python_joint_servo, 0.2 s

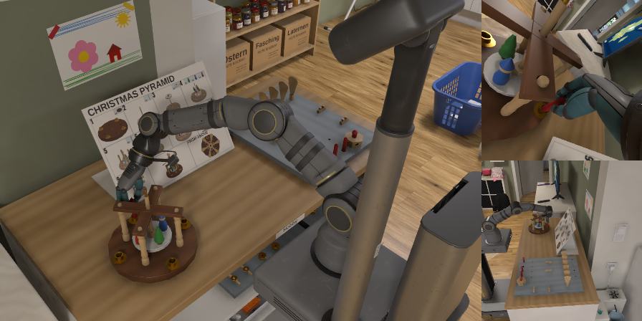R joints -2 55 29 63 15 56 -84, 538 272 87, 1 1 -100, -6 100 1, 5, tips 13 30 104, 21 49 106, 5 46 105. Torso joints 584. Base. Camera -307 704 971, 56 -54 -63, -69 -72 1
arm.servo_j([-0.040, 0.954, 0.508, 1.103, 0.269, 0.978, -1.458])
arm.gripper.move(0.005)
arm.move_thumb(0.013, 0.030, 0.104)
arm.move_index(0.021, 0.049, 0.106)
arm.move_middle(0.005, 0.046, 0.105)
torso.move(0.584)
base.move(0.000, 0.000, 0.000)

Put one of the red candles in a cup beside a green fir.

arm.servo_j([-0.039, 0.965, 0.508, 1.112, 0.269, 0.962, -1.467])
arm.gripper.move(0.000)
arm.move_thumb(0.014, 0.040, 0.101)
arm.move_index(0.019, 0.042, 0.103)
arm.move_middle(0.006, 0.043, 0.104)
